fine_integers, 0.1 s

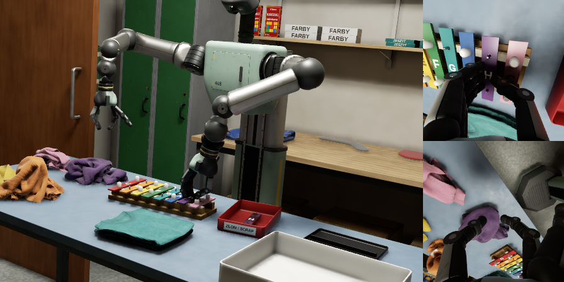R 448 -382 985, 0 0 -100, -90 43 0, 24, tips 0 -22 145, 23 102 129, 0 20 147, -23 102 129. L 518 221 862, 6 -25 -97, -24 94 -25, 9, tips 0 3 141, 23 -23 150, 0 -23 150, -23 -23 150. Base. Camera 1764 1395 1380, -73 -66 -19, -68 73 8
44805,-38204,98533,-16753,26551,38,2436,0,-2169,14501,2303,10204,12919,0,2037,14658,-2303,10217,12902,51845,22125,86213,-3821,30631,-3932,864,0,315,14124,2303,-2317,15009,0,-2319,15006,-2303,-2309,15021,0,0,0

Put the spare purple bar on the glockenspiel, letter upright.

44784,-38191,98549,-16750,26549,47,2444,0,-2234,14461,2303,10196,12914,0,2132,14712,-2303,10224,12893,51820,22132,85907,-3820,30635,-3924,0,0,-2723,11690,2303,353,14003,0,246,14090,-2303,354,14020,-4,-4,-4
